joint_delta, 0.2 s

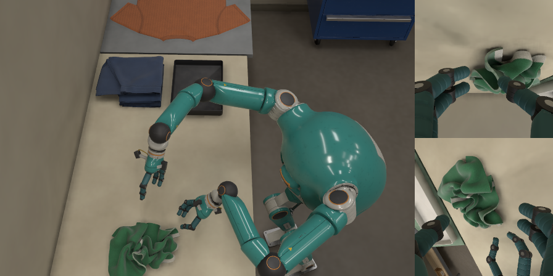R joints 130 53 -76 69 -78 75 1, 686 -73 195, 33 32 -89, -63 -63 -46, 89, tips 0 -54 145, 12 53 147, -12 52 147. L joints 109 50 -69 114 -135 84 165, 598 26 71, 69 -11 -72, 23 97 7, 36, tips 0 27 145, 12 -26 147, -12 -26 146. Torso joints 339. Base. Camera 763 767 1651, -19 -55 -81, -94 33 0

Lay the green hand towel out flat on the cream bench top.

R500500500500500500500501t500500500i500500500m500500500 L495498498496494496499501t500500500i500500500m500500500 B500500500
